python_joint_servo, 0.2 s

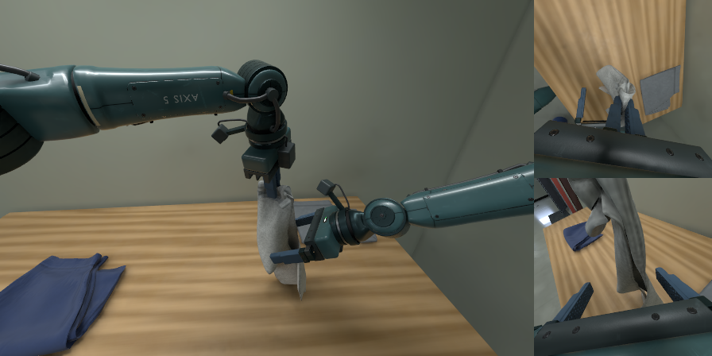R joints -53 134 36 123 144 0 137, 459 -80 1016, 40 73 -55, 87 -48 -1, 109. L joints 118 8 -97 81 -73 81 132, 486 -51 1131, 23 -13 -96, 84 -48 26, 8. Torso joints 394. Base. Head -5 28. Camera 120 -7 1351, 88 -7 -46, -8 -100 0
right.servo_j([-0.919, 2.337, 0.632, 2.139, 2.515, -0.003, 2.389])
right.gripper.move(0.109)
left.servo_j([2.053, 0.145, -1.685, 1.410, -1.274, 1.414, 2.307])
left.gripper.move(0.008)
torso.move(0.394)
base.move(0.000, 0.000, 0.000)
head.move(-0.080, 0.482)

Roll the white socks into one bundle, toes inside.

left.servo_j([2.058, 0.110, -1.679, 1.406, -1.270, 1.413, 2.340])
left.gripper.move(0.005)
